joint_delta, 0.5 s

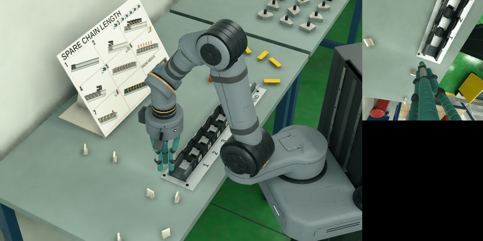R joints -7 57 11 135 -10 40 11, 375 -169 81, 0 0 -100, -95 -32 0, 20. Torso joints 716. Base. Camera 639 940 1272, -20 -72 -67, -96 27 0

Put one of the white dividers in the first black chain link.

R366389591380496532718500 B500500500
